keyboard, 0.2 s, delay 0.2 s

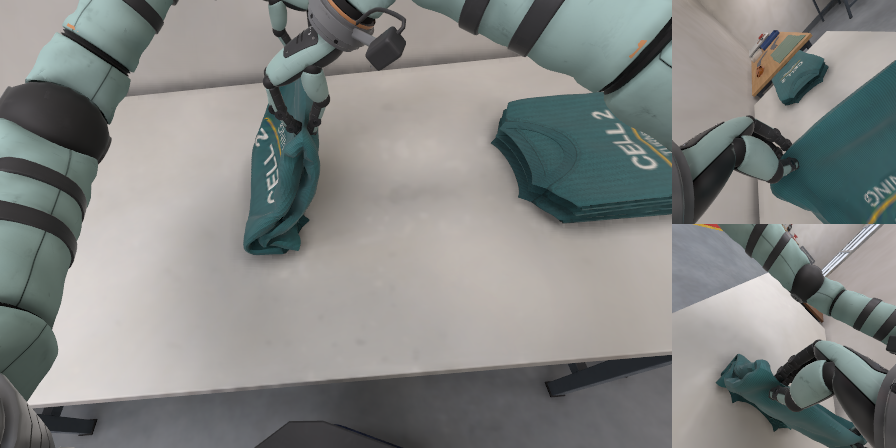R -59 250 325, 0 100 -1, -99 0 12, 3, tips 11 29 104, 18 44 105, 5 46 105. L -73 251 505, 0 100 0, -97 0 -23, 2, tips 15 -34 103, 21 -48 105, 3 -49 105. Base. Head 18 42. Camera 1268, -6 81 58, 100 7 0

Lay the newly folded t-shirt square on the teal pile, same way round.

R> x3 L> x1 B 22 -50 0.0
